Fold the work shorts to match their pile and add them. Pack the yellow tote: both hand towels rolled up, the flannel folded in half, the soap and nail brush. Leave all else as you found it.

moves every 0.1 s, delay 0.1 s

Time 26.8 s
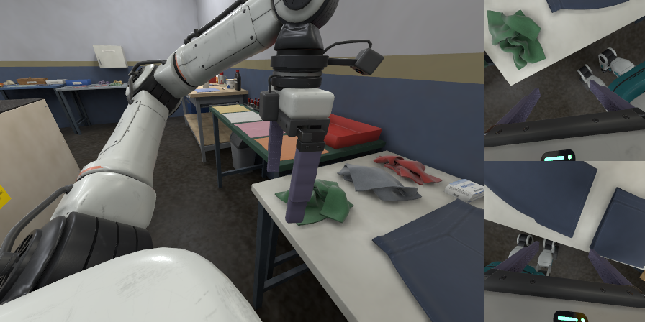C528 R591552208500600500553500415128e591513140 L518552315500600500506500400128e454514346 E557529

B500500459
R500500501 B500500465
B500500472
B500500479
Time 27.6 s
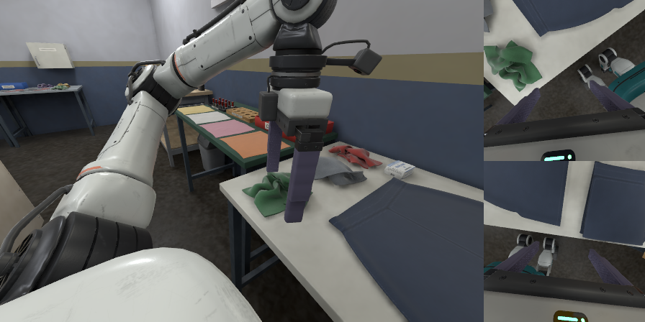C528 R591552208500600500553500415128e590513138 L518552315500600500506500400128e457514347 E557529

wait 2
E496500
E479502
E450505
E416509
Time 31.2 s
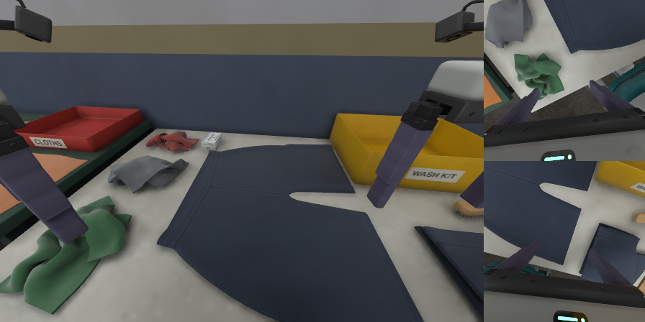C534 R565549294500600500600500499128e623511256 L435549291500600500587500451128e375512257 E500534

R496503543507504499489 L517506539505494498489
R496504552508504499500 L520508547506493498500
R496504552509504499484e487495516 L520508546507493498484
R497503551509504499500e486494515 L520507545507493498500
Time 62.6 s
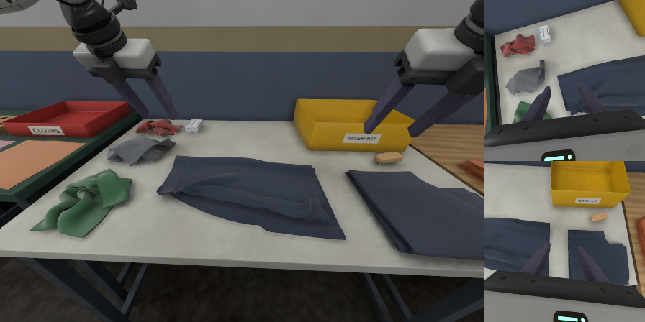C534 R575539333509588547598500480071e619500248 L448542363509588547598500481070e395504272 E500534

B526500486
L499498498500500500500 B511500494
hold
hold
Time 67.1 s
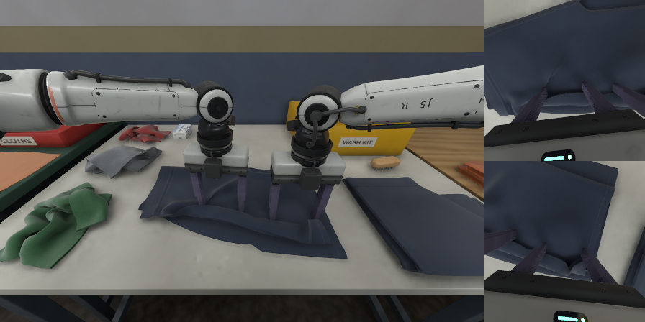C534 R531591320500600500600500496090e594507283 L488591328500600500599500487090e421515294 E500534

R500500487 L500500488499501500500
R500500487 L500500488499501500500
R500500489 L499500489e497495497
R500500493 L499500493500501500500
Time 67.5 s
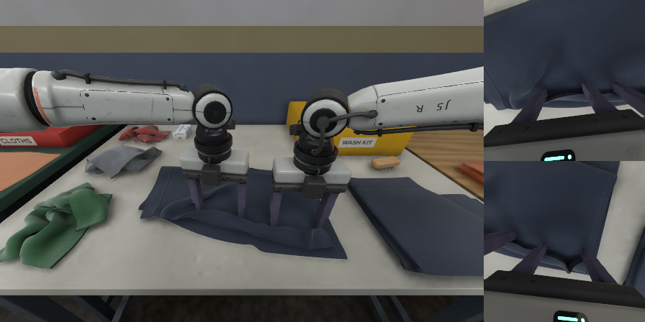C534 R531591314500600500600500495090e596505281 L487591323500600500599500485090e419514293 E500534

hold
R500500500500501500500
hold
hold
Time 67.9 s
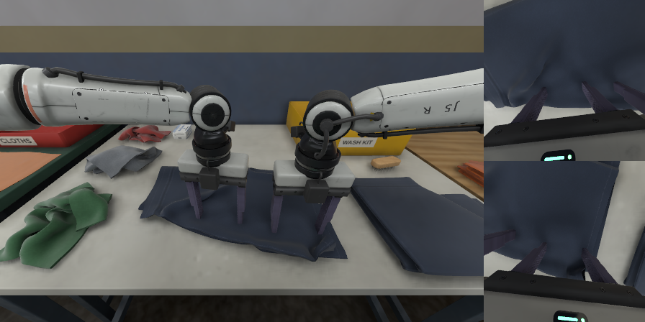C534 R531591313500600500600500495090e596505280 L487591321500600500599500484090e418513293 E500534

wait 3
R500502500 L500502500
R500503500 L501503500
hold
L500501500
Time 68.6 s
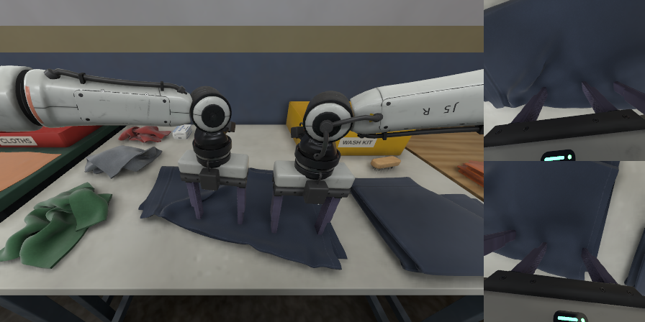C534 R531592313500600500600500494090e596505280 L487592321500600500599500484090e419513293 E500534

hold
hold
R502501503 L500501502
R504501505 L500501504
R505501505 L500501505
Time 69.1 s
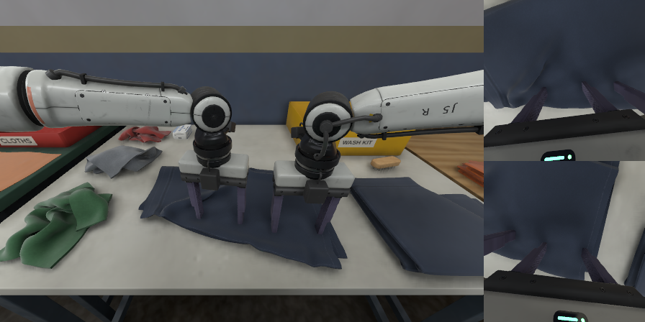C534 R532592314500600500600500495090e596505280 L487592322500600500599500484090e419513293 E500534

R505501505 L500501505
R505501505 L500501506
R505501505 L500501506
R505501506 L500501505
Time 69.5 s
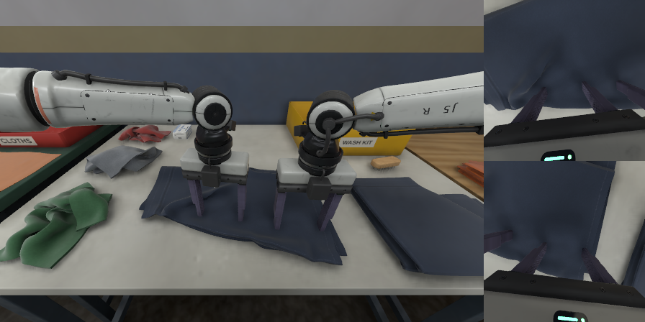C534 R534592315500600500600500495090e597506280 L487592324500600500599500484090e419514293 E500534

R505501506 L500501505
R505501505 L500501506
R505501504 L500501505
R504500503 L500501503
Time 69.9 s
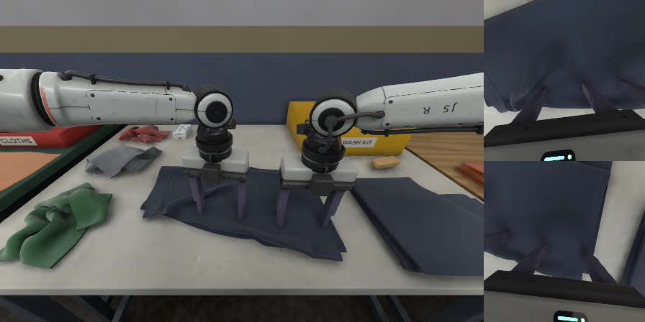C534 R536592318500600500600500495090e598507280 L487592326500600500599500484090e420514294 E500534

hold
hold
hold
R503490500 L497490501500498500500
R506479499 L495479501500497500500
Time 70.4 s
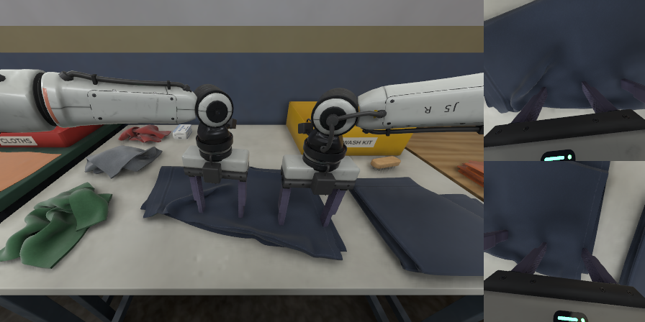C534 R536592318500600500600500494090e599507280 L488592326500600500599500484090e420515294 E500534

R507474499e505489490 L494473500500497500500
R507475498 L493474499500496500503
R510479496500498500500 L486480499499491500500
R513484494500497500500 L479485498498486499497e483491490
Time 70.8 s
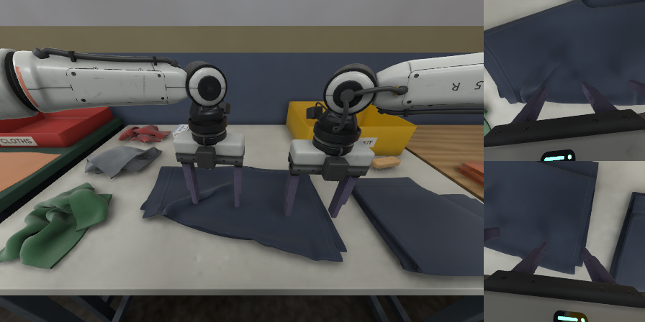C534 R539582318500600500600500494090e601504276 L485582327500600500599500490090e418511292 E500534

R514487494500496500500 L476487497498484498500
R514487494499496500500 L475487497498484498492
R514487494499497499500 L475488497497484499500
R514487494500497499500 L475488497497484499490
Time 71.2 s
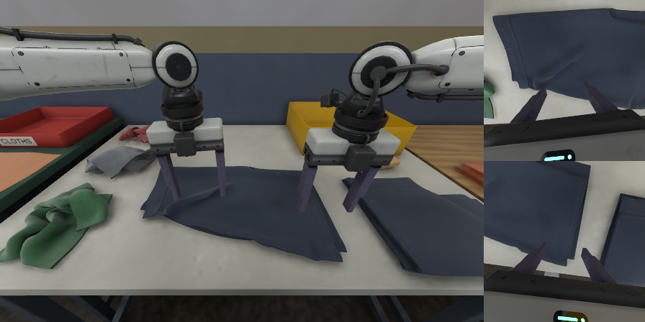C534 R545576315499600500600501500090e606503271 L475576326503600498599497512093e409508287 E500534

R514487493500496500500 L475488498498484499500
R514486493500496500500 L475487497498484499500
R514486494500497500500 L475487497497485499500e484495486
R515487494499497500500 L475488498497485499496
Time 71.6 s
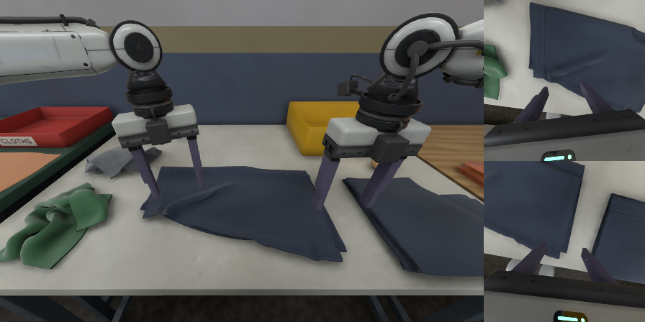C534 R551570312500600500600500505090e611503266 L464570324506600495593496536083e401507282 E500534

R515487494499496499500e507498489 L476487498498484499500
R514487494500496499500 L475487498498484499500
R514486493500497500500 L475488497498484499500
R515487493500497500500 L475488498498484499497
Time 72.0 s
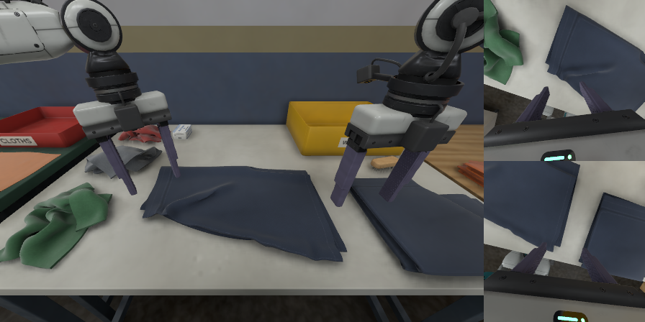C534 R558563309500600500599500511090e615503261 L453564324509599494582496557079e394506276 E500534

R514487494500496500500 L475488498497484499507
R514487494500496499500 L475487498497484499500
R514486494500497499500 L476487498498484499500
R514486494499497500500 L476487498498484499496e489498485
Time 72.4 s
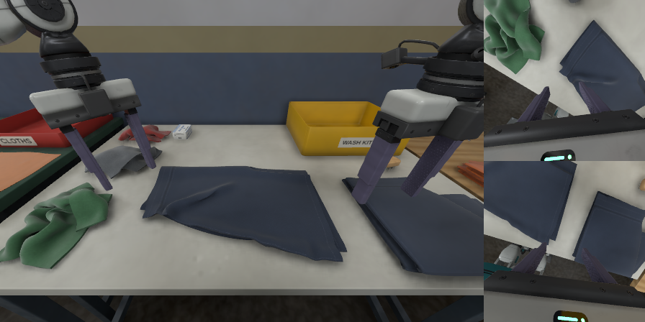C534 R564558306500600500599500516090e619504256 L442559323513599493565497576076e387507270 E500534

R514487494499496500500 L475488497498484499500
R514487494500496500500 L475488498498485499494
R514487493500497500500 L475488498497485499500
R514488494500497499500 L477488498498485499500
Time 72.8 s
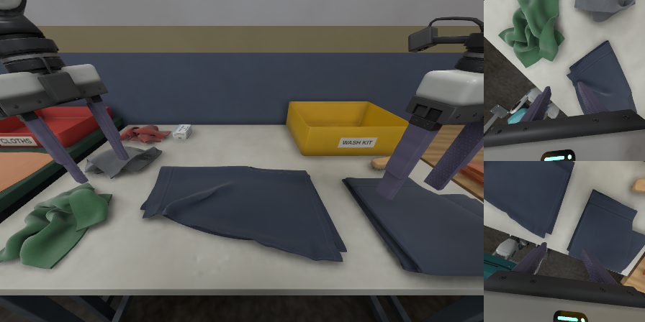C534 R570552304499600500598500522090e621505253 L431554322517598493545498589070e383507264 E500534

R509492497 L486492499499491499500
Re499496497 L495498500499497500500
hold
hold
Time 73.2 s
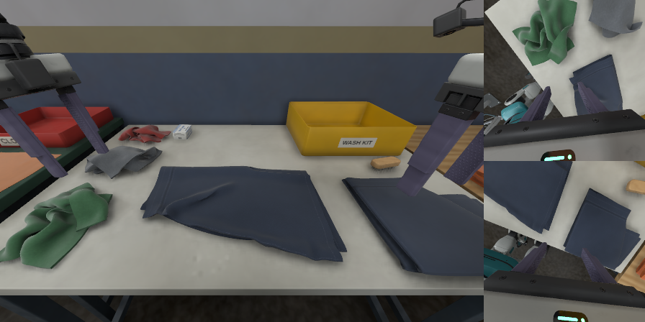C534 R574548302500600500597500524090e623505250 L425550322519598494532500595070e380507262 E500534

hold
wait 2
L501500499
hold
hold
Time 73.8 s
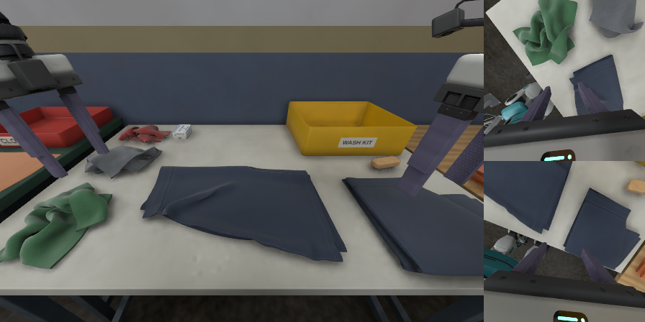C534 R574548302500600500597500524090e622505250 L425550321519598493532500595070e381507262 E500534

hold
L498500499
R501500499 L497500498 B500500497
R502500498 L497500496500499500500 B501500493
R504500496500501500500 L497499495 B502500489
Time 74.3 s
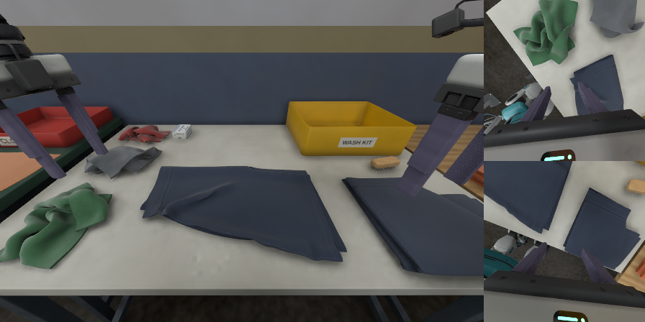C534 R574548302500600500597500524090e623505250 L424550321519598493532500595070e380507261 E500534

R505500496500502500500 L495499494500499500500 B504500486
R505500496 L493500491500498500500 B505500483
R504500497500501500500 L491501489500497500500 B505500481
R504500497500501500500 L489500487500497500500 B505500480
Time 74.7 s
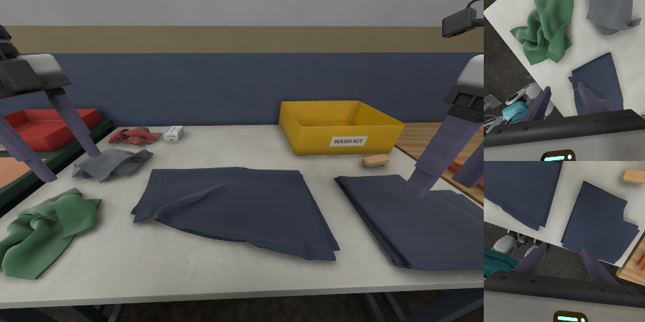C534 R576548300500600500597500523090e624506248 L422550318519598494530500596070e378509258 E500534

R503500498500501500500 L488499485500497500500 B505500479
R502500499 L487500484500497500500 B505500478
R501500499 L487501484500496500500 B505500479
L487500483500496500500e491506484 B505500480
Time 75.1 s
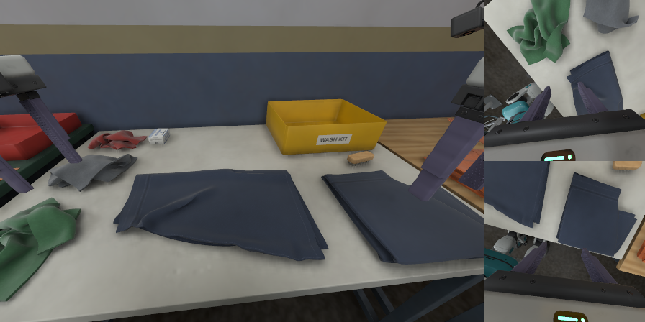C534 R577548299500600500598500521090e625507247 L417550312519598495525499597070e373512252 E500534

R499500500 L487500483499496500500 B505500481
R498500501 L488500485499496500500 B504500483
R497500502 L488500487500497500500 B503500486
R497500503500499500500 L490500487500497500500 B502500490
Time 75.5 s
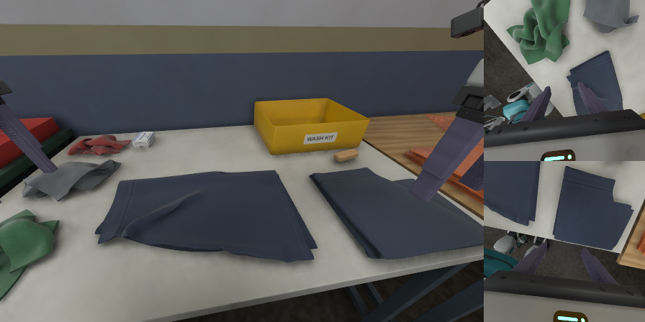C534 R577548299500600500598500521090e625507247 L411550305520598496519500598070e369516245 E500534

R496500504 L492500490 B502500493
R495500504500498500500 L493500492499498500500
R495500504 L494500495
R496500503500499500500 L496500496500499500500
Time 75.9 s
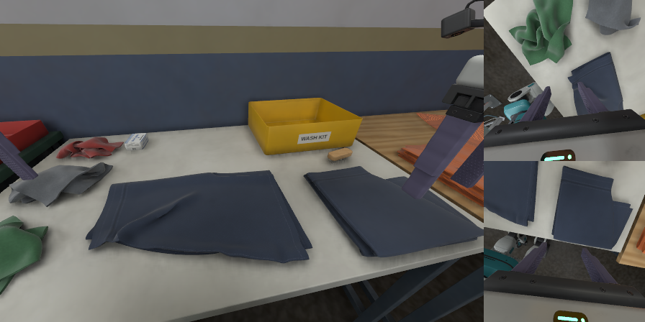C534 R575548301500600500597500523090e623506249 L407550300520598497515500599070e367519242 E500534

R498500502 L498500497
R498500501500499500500 L498500498
R499500501
hold
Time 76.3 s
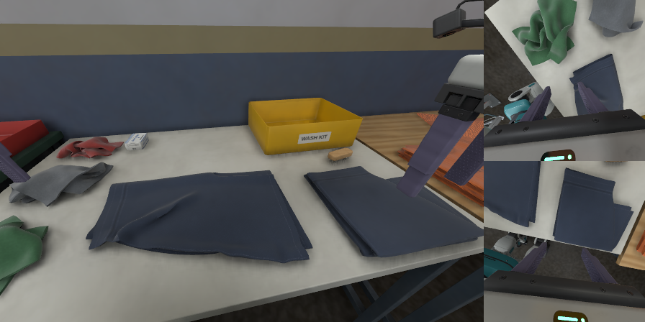C534 R574548302500600500597500524090e623506250 L406550299520598497514500599070e366521240 E500534

hold
L500500500
E512502
E538506
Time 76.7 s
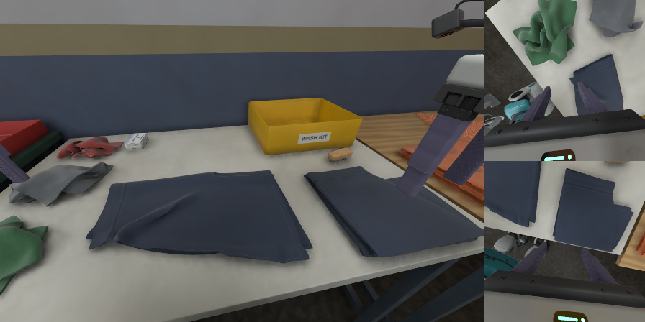C534 R574548302500600500597500525090e623506250 L406550299520598497514500599070e366521241 E500534

E572512
E599516
E610518
E600516
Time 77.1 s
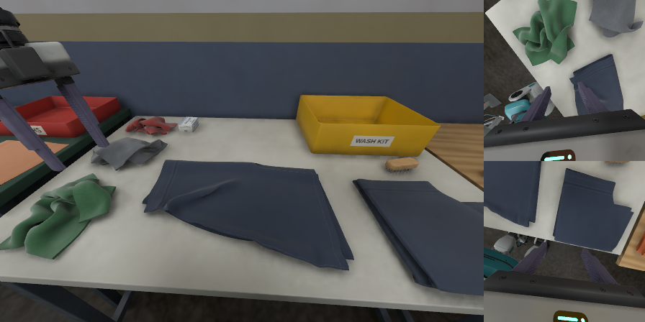C537 R593547276500600500600500494090e624504212 L432549324518598491544500590070e376520281 E518537

E571511
hold
hold
hold
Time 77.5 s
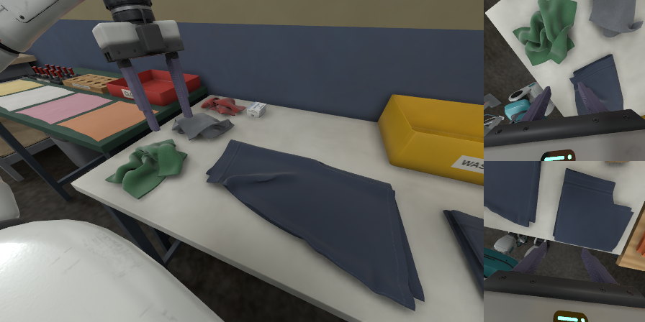C540 R603546247500600500594500465090e613503176 L464548340515598486568500573070e397519315 E535540

hold
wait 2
L502501501499499499500
L509509506496497495500
L517518511493495490500
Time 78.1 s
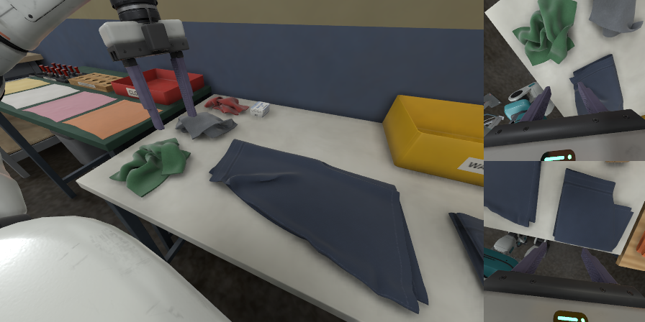C540 R603546246500600500593500464090e613503175 L465548341515598486569500573070e398519316 E536540

L521522514492494487500
L522522514492493487500
L522521514492493487500
L521520515492493487500
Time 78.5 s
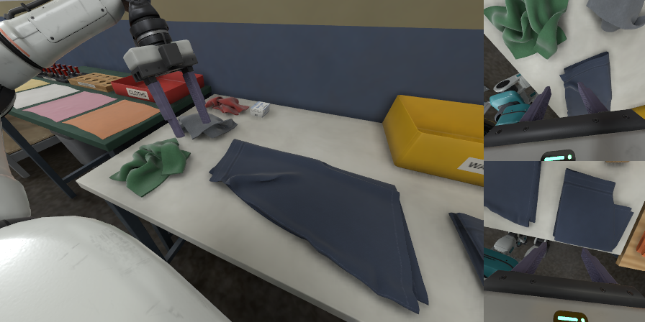C540 R603546246500600500593500464090e613503175 L474557346533592476562498578070e398523317 E536540

L521520515492493487500
L521520515492493487500
L521520515492493487500
L521520515492493487500
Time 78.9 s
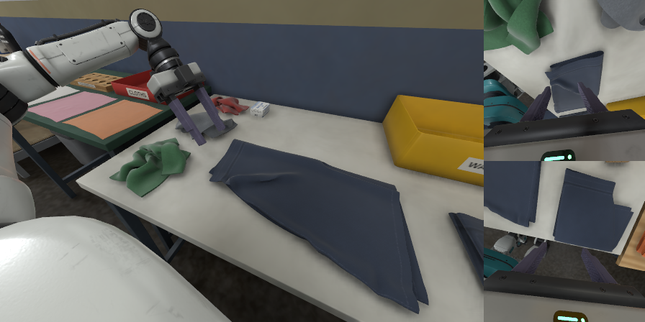C540 R603546246500600500593500464090e613503175 L483566352552580469553498585070e398527319 E536540

L522520515492493487500
L520518515492493488500
L512511509495495492500
L504504503
